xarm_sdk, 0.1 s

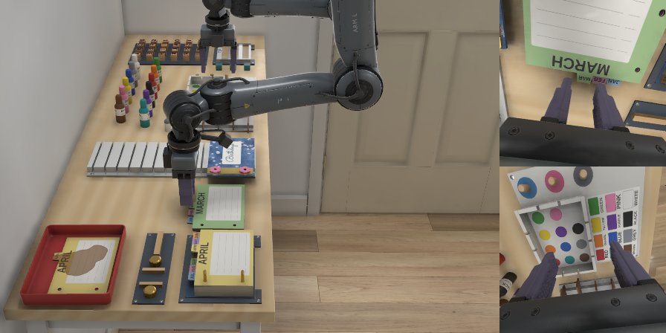R 289 -306 91, 0 4 -100, -100 0 0, 75. L 329 260 37, 0 0 -100, 0 100 0, 33. Base. Camera 184 1458 872, 1 -84 -54, -100 -1 1
right.set_servo_cartesian([288.8, -305.8, 91.0, -179.9, 2.2, -89.9])
right.set_gripper_position(682)
left.set_servo_cartesian([329.5, 260.5, 37.3, 180.0, -0.2, -179.8])
left.set_gripper_position(297)
base.move(0.0, 0.0, 0.0)

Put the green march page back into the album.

right.set_servo_cartesian([289.1, -305.9, 91.1, -179.9, 2.2, -89.9])
left.set_servo_cartesian([329.7, 260.5, 35.1, 180.0, -0.2, -179.8])
